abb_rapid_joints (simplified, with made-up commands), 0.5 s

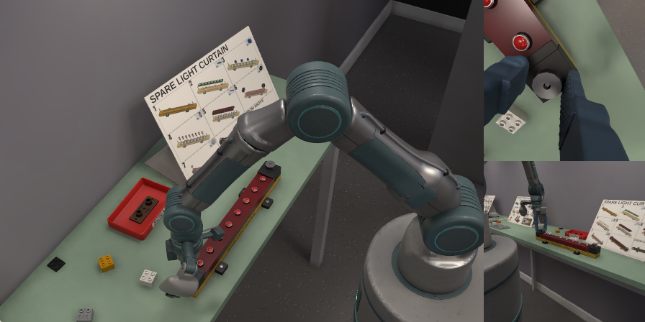R joints -23 39 106 -1 35 -9, 525 211 65, 0 -1 -100, -55 83 -1, 36. Torso joints 245. Base. Camera 75 899 1276, 30 -64 -71, -91 -42 0
MoveAbsJ [-23.4,39.2,105.8,-1.0,34.8,-9.2], v10, fine, tool0;
g_MoveTo 35.8;
Set_torso [244.6];
Set_base [0.0,0.0,0.0];

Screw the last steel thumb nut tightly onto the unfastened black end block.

MoveAbsJ [-22.0,38.1,108.2,-0.5,33.5,-76.6], v40, fine, tool0;
